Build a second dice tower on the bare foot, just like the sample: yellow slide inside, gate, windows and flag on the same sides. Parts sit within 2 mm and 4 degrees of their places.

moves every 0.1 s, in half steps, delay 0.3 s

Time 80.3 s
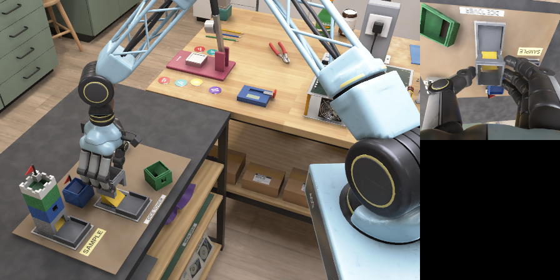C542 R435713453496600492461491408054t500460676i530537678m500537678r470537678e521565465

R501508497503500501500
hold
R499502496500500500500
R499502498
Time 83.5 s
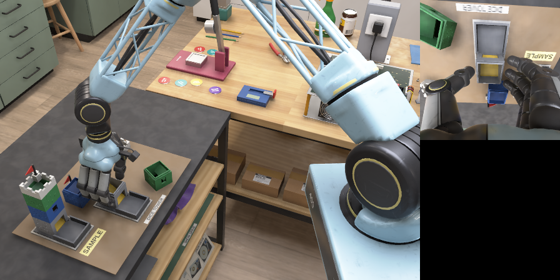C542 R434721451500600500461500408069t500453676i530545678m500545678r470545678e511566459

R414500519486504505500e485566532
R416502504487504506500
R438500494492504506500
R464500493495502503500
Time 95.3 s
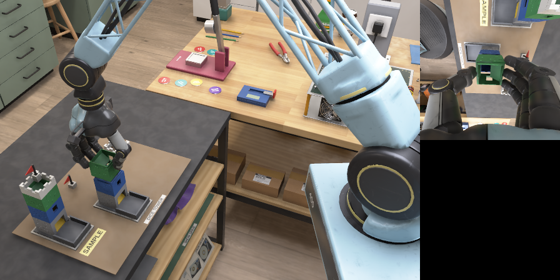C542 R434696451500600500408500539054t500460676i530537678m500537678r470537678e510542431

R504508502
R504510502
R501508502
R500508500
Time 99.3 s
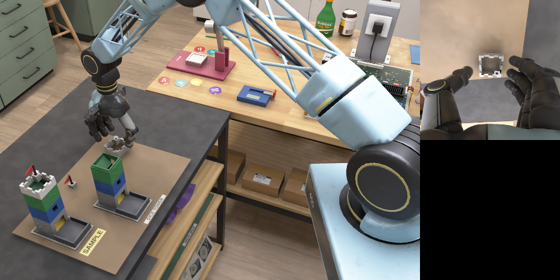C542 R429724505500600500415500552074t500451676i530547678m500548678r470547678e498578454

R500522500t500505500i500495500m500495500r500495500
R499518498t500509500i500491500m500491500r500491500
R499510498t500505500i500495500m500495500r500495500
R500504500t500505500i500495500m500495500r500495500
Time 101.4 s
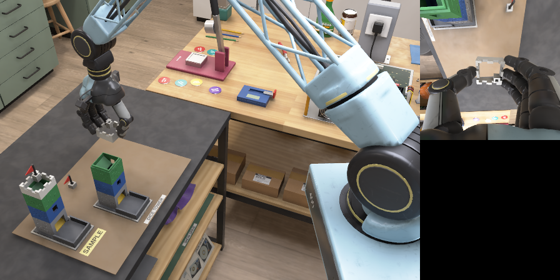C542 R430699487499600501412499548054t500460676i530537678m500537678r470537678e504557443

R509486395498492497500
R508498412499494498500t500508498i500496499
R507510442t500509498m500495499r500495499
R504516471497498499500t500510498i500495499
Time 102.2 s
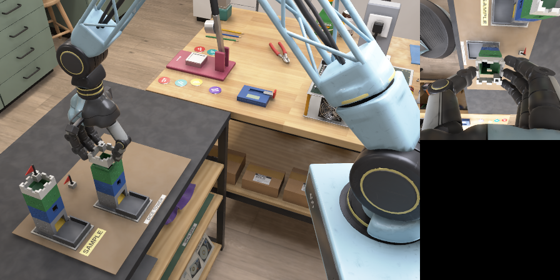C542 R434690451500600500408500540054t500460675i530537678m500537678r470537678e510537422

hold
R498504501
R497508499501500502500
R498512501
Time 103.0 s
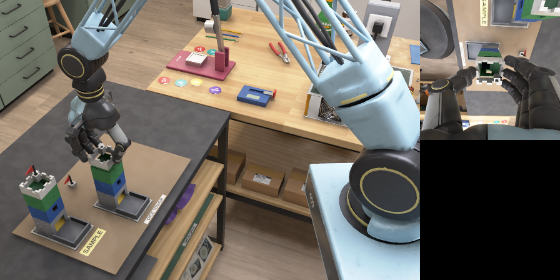C542 R434692452499600500408499540054t500460675i530537678m500537678r470537678e509538423

R500508500t500507499i500496499m500496499r500496499
Rt500503500i500499500m500499500r500499500
R500498500t500499500i500501500m500501500r500501500
hold
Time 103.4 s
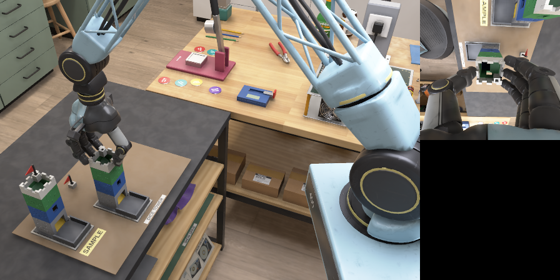C542 R434694451499600500408499540054t500460675i530537678m500537678r470537678e508539423

Rt500499500i500501500m500501500r500501500
Rt500499500i500501500m500501500r500501500
Rt500497500i500503500m500503500r500503500
R500498500
R500492500
R500482500t500502500i500498500m500498500r500498500
R502462499t500506500i500494500m500494500r500494500
R502446499t500509500i500491500m500490500r500491500
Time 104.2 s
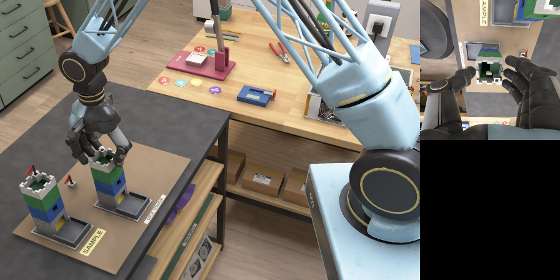C542 R434694451499600500408499540061t500457676i530540678m500540678r470540678e508539423

R498452501t500511500i500489500m500489500r500489500
R491468504t500512500i500489500m500488500r500489500
R471488510498500504500t500512500i500489500m500489500r500488500
R449502517494500509500t500510500i500495500m500495500r500495500
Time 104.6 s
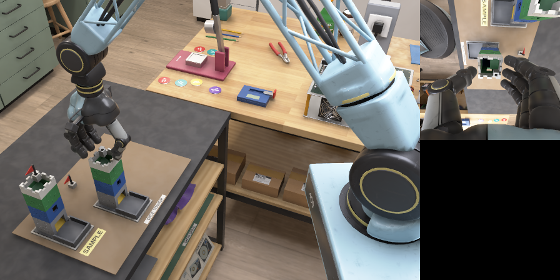C542 R434686451499600500408499540052t500461676i530536678m500536678r470536678e512536421

R427522528491500511500t500505500i500495500m500495500r500495500
R411544536490502514500t500501500i500499500m500499500r500499500
R405572538491502516500t500503499i500497499m500496499r500497499
R410590534491500516500t500501500i500499500m500499500r500499500
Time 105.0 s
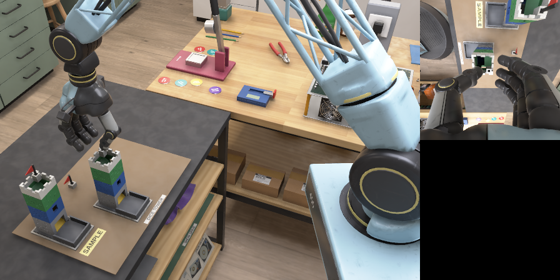C542 R428682453496600498408497540026t500474676i530523678m500523678r470523678e511536423

R430600528493500514500t500502500i500499500m500498500r500499500e459596564
R450602519495502511500t500506498i500497499m500497499r500497499e467586551
R477592508t500510497i500495499m500495498r500495499
R491576501501500504500t500499500i500500501m500501500r500500501
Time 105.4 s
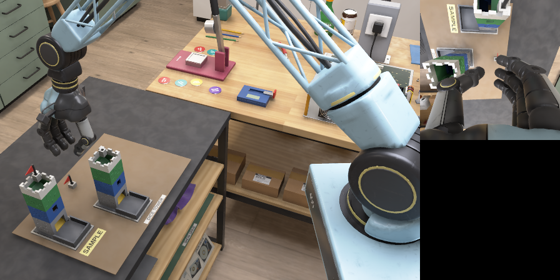C542 R408696460487599491409492541021t500477675i530521678m500520678r470521678e501554435

R500550500t500496502r500502501
R503526501i500502501
hold
R500502500
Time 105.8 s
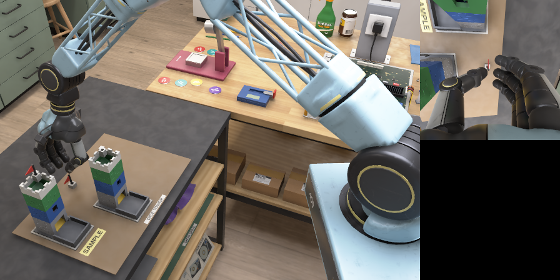C542 R401715463483598489409489541012t500483674i530518677m500517677r470518677e494570443

hold
hold
R499508496
R499516496t500502500i500498500m500499500r500498500
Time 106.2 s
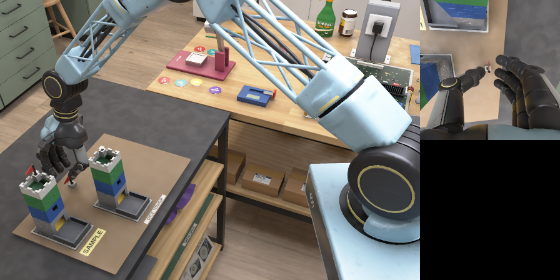C542 R402719463482598489410488541019t500478676i530520678m500520678r470521678e493571444

R499524496t500505500i500494500m500496500r500495500
R500526500t500505500r500495500
R500524500t500505500i500494500m500496500r500495500
R500518500t500505500i500494500m500496500r500495500
R500510500t500505500i500494500m500496500r500495500
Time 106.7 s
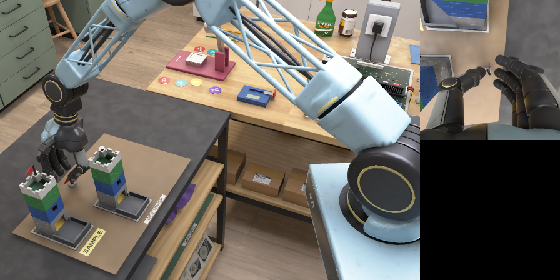C542 R401722463482598489410488541017t500479676i530518678m500519678r470519678e492573444

R500506500t500505500i500494500m500496500r500495500
Rt500505500m500495500r500495500
Rt500505500m500495500r500495500
Rm500495500
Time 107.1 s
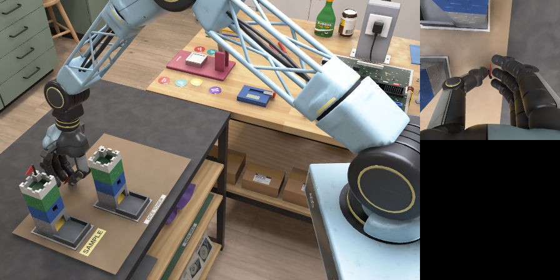C542 R401726463482598489410488541006t500485676i530511679m500514678r470513678e491576445

Rt500502499i500498499m500499499r500499499
Rt500503498i500497499m500498499r500500499
R500494500m500498498
R500484500t500505498i500497499m500496498r500498499
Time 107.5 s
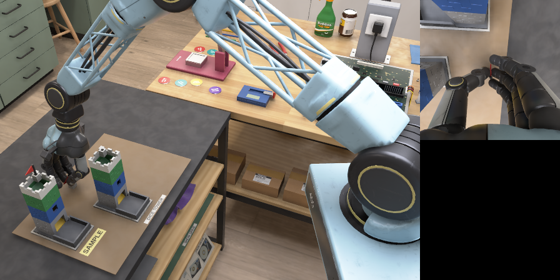C542 R401726463482598489410488541000t500489677i530507678m500511679r470507678e491576445

R502458499m500496499r500498500
R502434499t500504499
R502412499m500495499
R508404497
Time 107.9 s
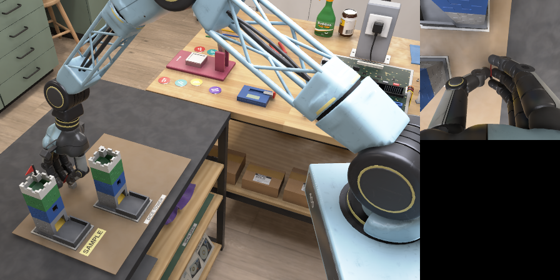C542 R401725463482598489410488541000t500490676i530504677m500511678r470507677e491575444

R529400493498500501500
R554398488496498501500
R577398482496498501500
R591404477494498502500
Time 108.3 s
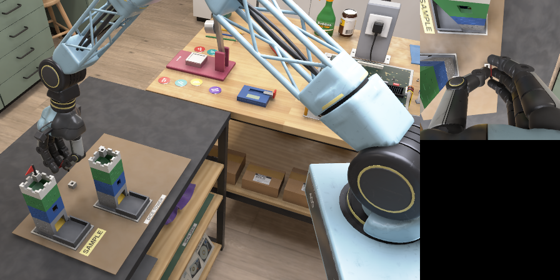C542 R403705462482598489410488541000t500490676i530503677m500511679r470505677e500559440

R594420475493498500500
R588438480493498500500
R562468485
R538490489496498498500
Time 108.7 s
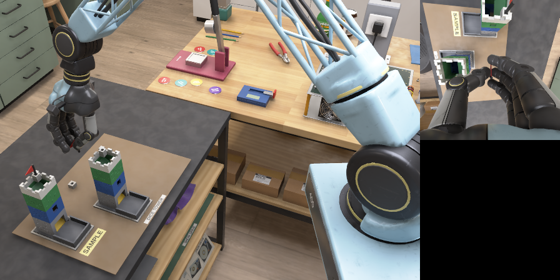C542 R417686459480597487410487541000t500490676i530503677m500511679r470505677e514544438

R518508495
R506514501
R500512500
hold
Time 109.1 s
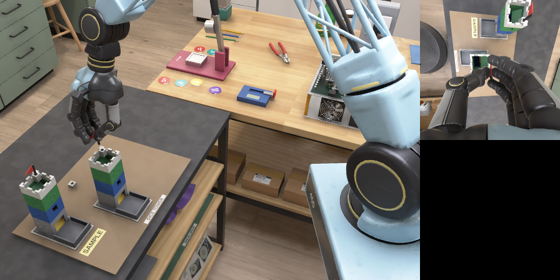C542 R431678455480597484409488540000t500490676i530503677m500511679r470505677e526534436

hold
hold
R503502501501500502500
R502506499
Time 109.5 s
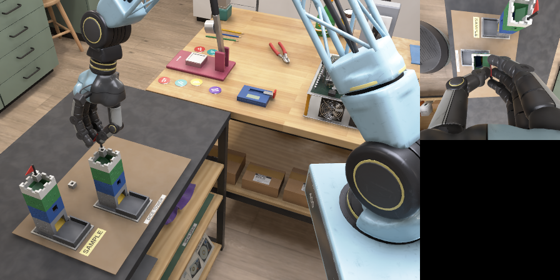C542 R432680455480597483409489540000t500490676i530503677m500511679r470505677e525535436

R502508499502498503500
R500510500
R500510500
R500510500e499506510
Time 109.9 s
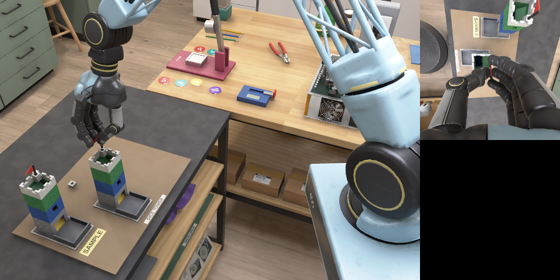C542 R432681455480597484409487540000t500490676i530503677m500511679r470505677e526535437

R502510499
R502510499
R500510500
R500510500
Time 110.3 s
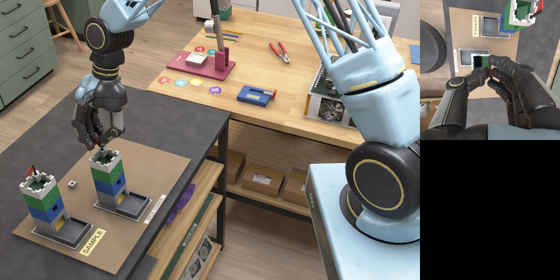C542 R432683455479596484409486539000t500490676i530503677m500511679r470505677e525536438

R500508500
R500506500
R499504498
R500502500
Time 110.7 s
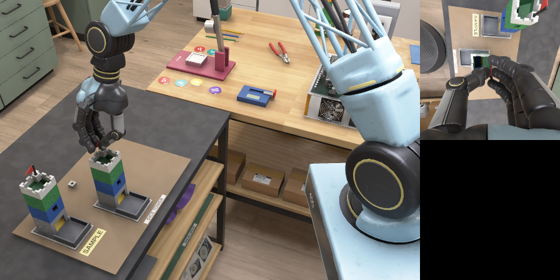C542 R432685455479596484409486539000t500490676i530503677m500511679r470505677e525537439

hold
R500500500
hold
Rt500502499m500497499
Rt500501500m500499500
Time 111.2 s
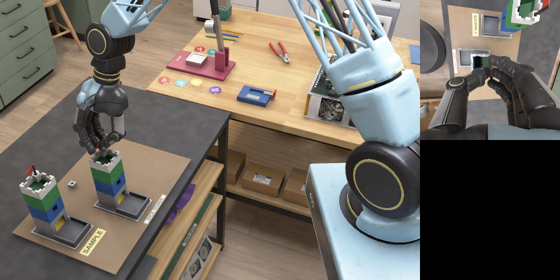C542 R432686455479596484409486539000t500490676i530503677m500511679r470505677e524537439

Rt500499500i500501500m500501500r500501500
Rt500499500
Rt500499500i500502500m500501500r500502500
Rt500498500i500502500m500501500r500502500
Rt500495499i500506500m500505499r500506500
Rt500493499i500511500m500507499r500509500
Ri500510501m500504500r500508501
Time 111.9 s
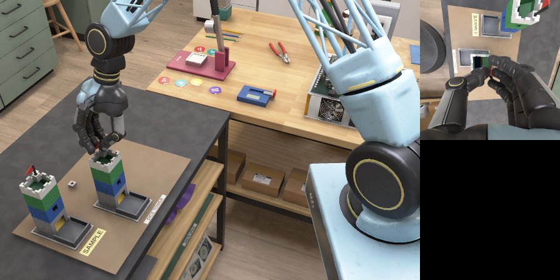C542 R432686455479596484409486539002t500488676i530504677m500513679r470506677e524537439

Ri500507501m500501500
Rm500498500
hold
R500496500t500496500i500504500m500502500r500504500
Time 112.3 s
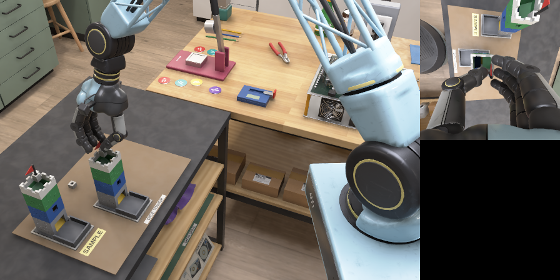C542 R432686455479596484409486539012t500483676i530513677m500518678r470514677e524537439

R500490500t500493500i500508500m500507500r500508500
R508472494502500496500t500490500i500510500m500510500r500511500
R521446488506500491500t500489500i500512500m500511500r500512500
R538428477512500485500t500489500i500511500m500510500r500511500
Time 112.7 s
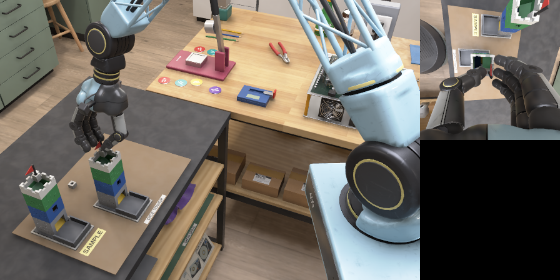C542 R432686455479596484409486539015t500480676i530518678m500518678r470517678e524537439

R560422467518500476500m500507500r500507500
R561436466518500473500
R549460472516500477500
R529482485509500484500
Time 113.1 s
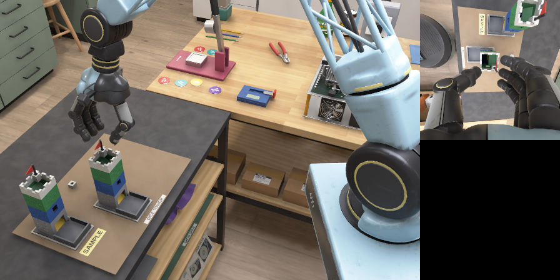C542 R438674452486599490408491538040t500468676i530531678m500530678r470531678e527530430

R511494495504500492500
hold
hold
hold
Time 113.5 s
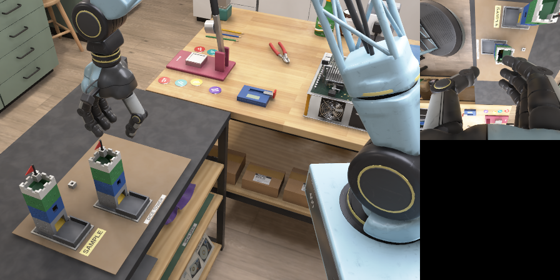C542 R447666447499600500408499538045t500465676i530533678m500533678r470533678e530522415

hold
hold
R502500499
hold
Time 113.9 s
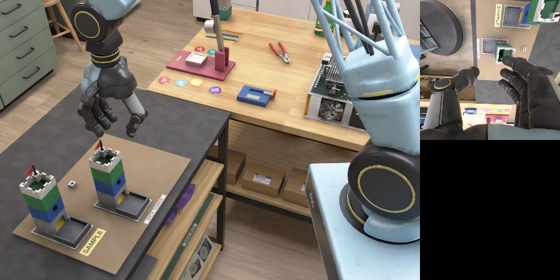C542 R447666447500600500407500538045t500465676i530533678m500533678r470533678e530522414

hold
hold
hold
hold
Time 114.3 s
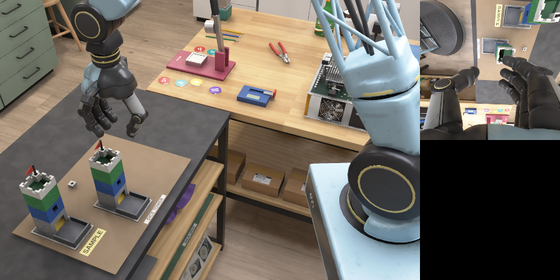C542 R448666447500600500407500538045t500465676i530533678m500533678r470533678e530522414

hold
hold
hold
hold
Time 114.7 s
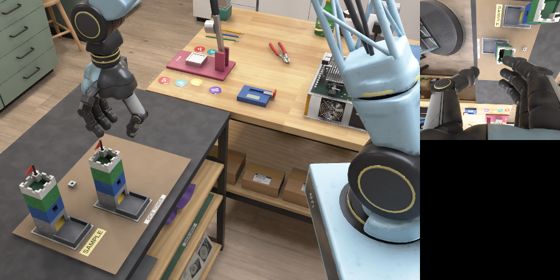C542 R448666447500600500407500538045t500465676i530533678m500533678r470533678e530522414

done
